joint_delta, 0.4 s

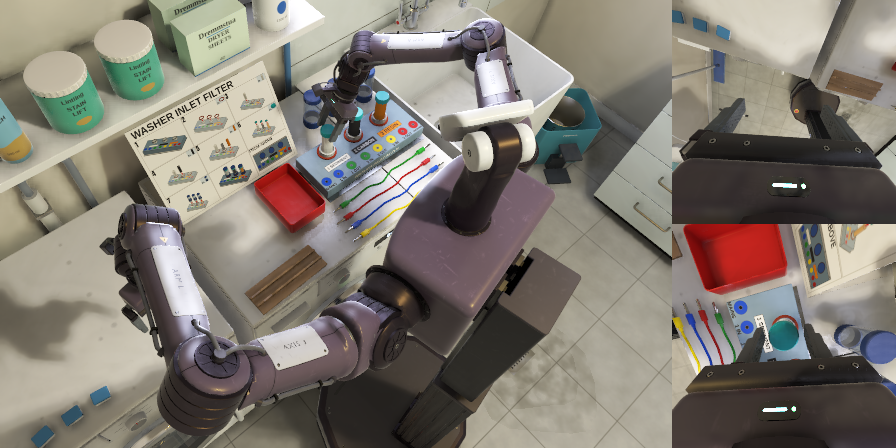R joints 96 55 -117 81 -53 19 52, 564 -303 143, 13 32 -94, 93 -38 0, 57. L joints -22 128 21 109 -72 30 129, 439 367 326, 0 0 -100, 0 -100 0, 110. Torso joints 850. Base. Camera -34 510 1320, 28 -43 -86, -79 -61 5

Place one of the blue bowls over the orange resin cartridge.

R526509508499467511495500 L500499500501500499500500 B500500500
